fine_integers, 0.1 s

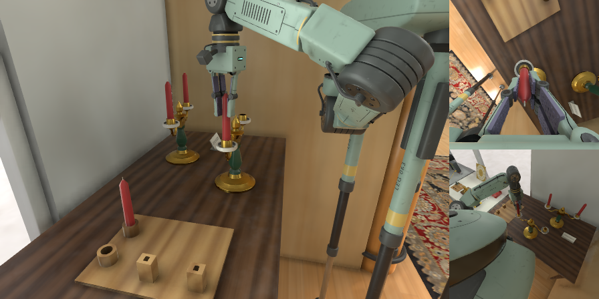R 557 65 283, -1 0 -100, 75 -66 0, 18. Base. Camera 567 716 440, -1 -92 -38, -100 1 0
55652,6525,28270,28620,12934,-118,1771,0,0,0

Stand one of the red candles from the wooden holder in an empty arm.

55670,6530,28181,28625,12936,-147,3590,-3,7,-1
